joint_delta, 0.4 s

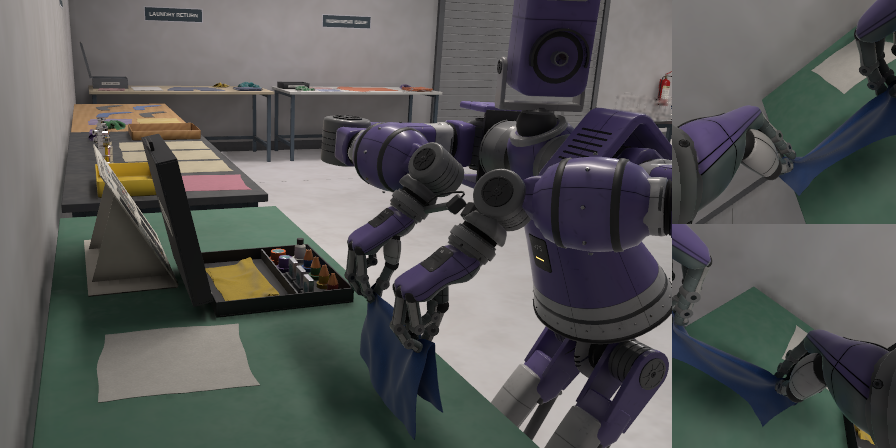R joints 118 7 -91 112 57 -100 105, 435 94 162, 0 0 -100, 100 -5 0, 0, tips 15 41 123, 23 53 125, 6 52 124, -10 43 56. L joints -24 101 48 133 64 -61 58, 442 269 161, -1 0 -100, -100 5 1, 0, tips 14 -37 124, 25 -48 125, 6 -52 124, -10 -43 56. Torso joints 434. Base. Camera 846 1008 556, -34 -90 -27, -94 34 3

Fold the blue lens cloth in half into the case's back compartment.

R520563516517518523446500t501511496i499495498m500496498r500500500 L501586524485525489573500t502488496i497508497m500502499r500500500 B500500500
